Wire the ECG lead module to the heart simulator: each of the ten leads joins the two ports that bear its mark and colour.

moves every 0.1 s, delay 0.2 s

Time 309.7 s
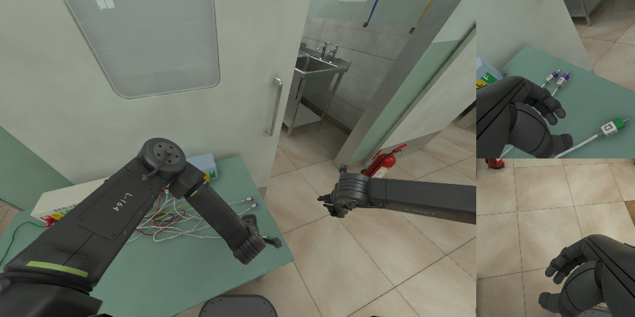C545 R580628325465580548583550477019t513524604i520555606m505555605r492534555l482533550e624548266 L518652308515599499505499400019t513477604i520445605m505445605r492466555l482467550e457565311

L503509499e496517495
hold
hold
hold
hold
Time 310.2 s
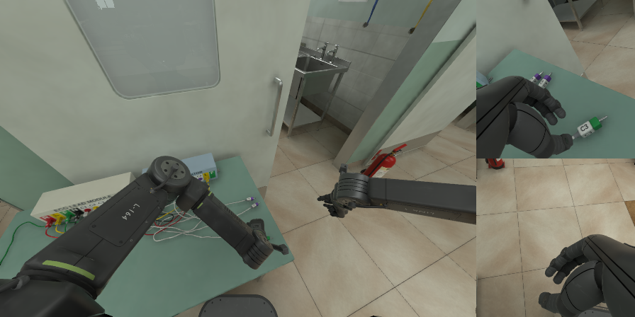C545 R580628325465580548583550477019t513524604i520555606m505555605r492534555l482533550e625548266 L524658307515599500500500400019t513477604i520445605m505445605r492466555l482467550e458575309

hold
hold
R498499499
hold
R497499499
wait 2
R499499499
hold
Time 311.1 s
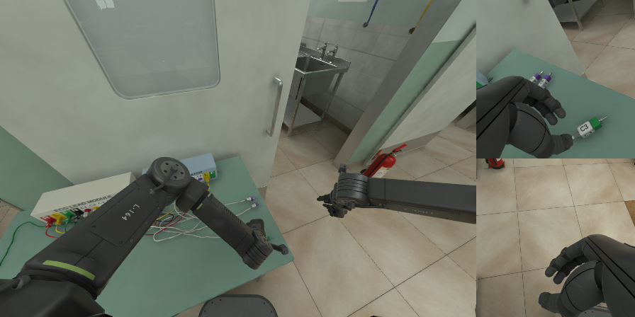C545 R580628325465580548583550477019t513524604i520555606m505555605r492534555l482533550e624548266 L524658307516599500500500400019t513477604i520445605m505445605r492466555l482467550e458575309

hold
L503502499
L507506500500501500500e502511496
L513513500500502500500e503521492
L516519500500503499500e502529488
L514522500e500532486
L509522500501502499500e497531485
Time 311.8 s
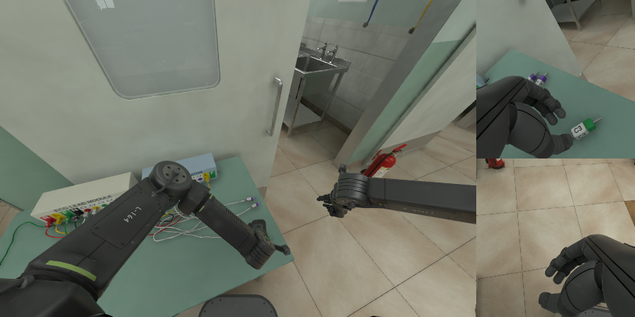C545 R580628325465580548583550477019t513524604i520555606m505555605r492534555l482533550e624548266 L526660307516599500499500400019t513477604i520445605m505445605r492466555l482467550e458578308

L504518500e497524488
L501512499e498515492
L500507499e500508496
L499503499500500500500
hold
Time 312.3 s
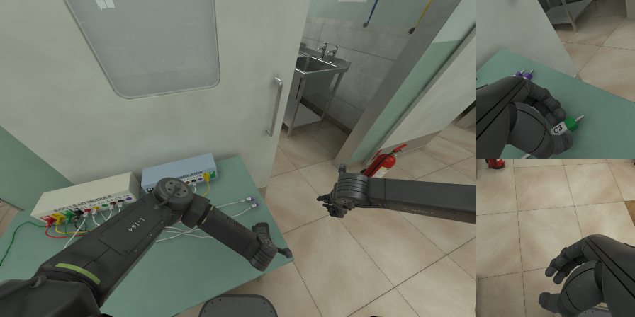C545 R580628325465580548583550477019t513524604i520555606m505555605r492534555l482533550e624548266 L530668308516599500497500400019t513477604i520445605m505445605r492466555l482467550e458588303

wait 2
Lt500495500i500505500m500504500
hold
Li500505500
Lt500496500i500506500m500504501
Lt500501500i500504500m500504501
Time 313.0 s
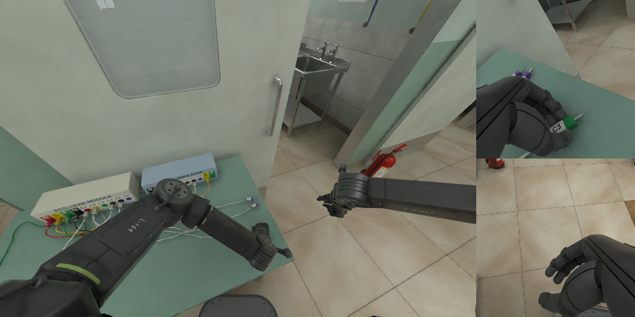C545 R580628325465580548583550477019t513524604i520555606m505555605r492534555l482533550e624548266 L530668308516599500497500400012t513473604i520448606m505448605r492466555l482467550e458589303

Li500500499
Lt500494498i499503499m500501499
Lt501485496i499505498m500502498r500500498l500500498
Lt502480493i498509497m500505497
Lt502481493i498510496m500507497r500500497
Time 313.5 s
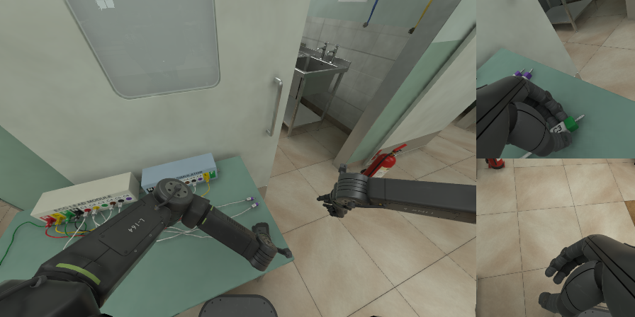C545 R580628325465580548583550477019t513524604i520555606m505555605r492534555l482533550e624548266 L530668308516599500497500400009t513473604i520451606m505450605r492466555l482467550e458589303

Ll501500498
Lt502483494i498511496r500500498
Lr500500498l501500498
Lm499507497r500500498l500500498
L500498499
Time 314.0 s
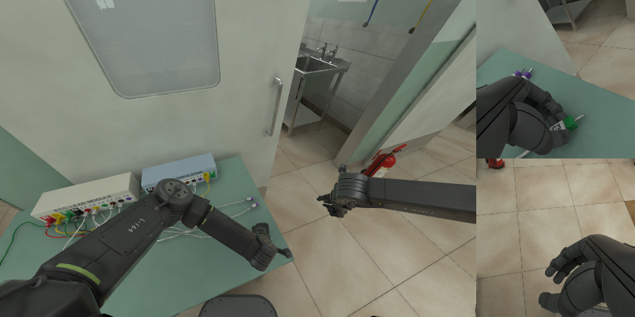C545 R580628325465580548583550477019t513524604i520555606m505555605r492534555l482533550e624548266 L530668308516599500497500400008t512471604i520451605m506450605r492466552l483467547e458589303

L499495499r500500498l500500498
L498488499
L496479500
L491471501500499500500r500499498l500499499
L485465505500497500500e488472514
L473464510499494500500e483464517
